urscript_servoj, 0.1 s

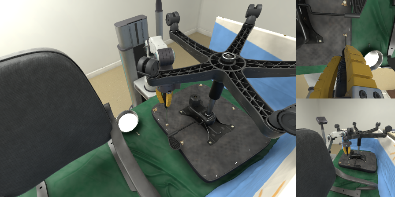R joints 25 25 54 95 -36, 471 -191 993, 10 -5 -99, 19 -98 7, 16. Torso joints 262. Camera 837 -494 1549, -59 33 -74, 56 82 -9
servoj([0.4353, 0.4368, 0.9365, 1.6553, -0.6327])
rq_move(215)
set_torso([0.262])

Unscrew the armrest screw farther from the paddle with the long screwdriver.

servoj([0.4359, 0.4424, 0.9264, 1.6656, -0.1589])
rq_move(244)
